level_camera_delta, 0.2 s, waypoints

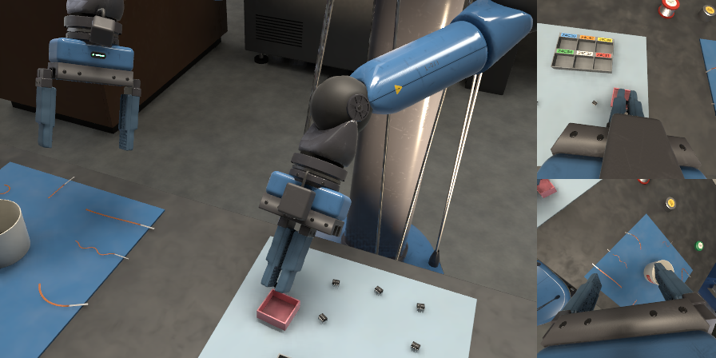R -235 396 573, -9 85 -52, -81 -37 -46, 94. L 14 497 424, -34 72 -60, -87 0 49, 9. Camera 549, 0 63 78, 100 -1 0

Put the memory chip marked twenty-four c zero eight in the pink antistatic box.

R500500500 L500505492500500500499
